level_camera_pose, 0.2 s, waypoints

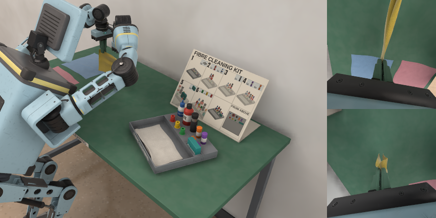R -160 744 1508, 0 100 0, -74 0 -68, 2. L -284 745 1644, 1 100 1, -73 1 -68, 2. Base. Camera 920, 3 56 83, 100 -6 0
R460686627500600500426500432002 L429686661501600501427501432002 B500500500

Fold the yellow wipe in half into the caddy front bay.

R459685626500600500426500433000 L428685660500600500427501432004
